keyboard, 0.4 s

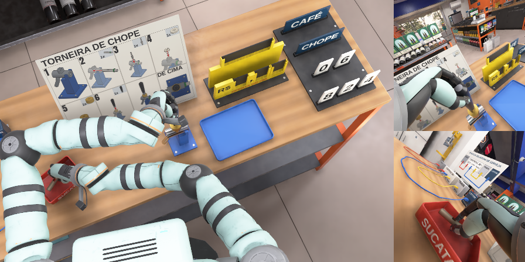R -421 1309 342, -38 92 5, -84 -37 41, 3, tips 13 29 104, 13 50 105, 6 38 52. L -61 1078 469, 40 91 11, 27 0 -96, 22, tips 13 -22 104, 19 -56 105, 3 -57 105. Base. Camera 2197, 0 94 35, 100 0 0

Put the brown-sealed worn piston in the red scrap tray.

R> f7 s1 z2 thumb -1 -12 3 index -1 10 3 L> x15
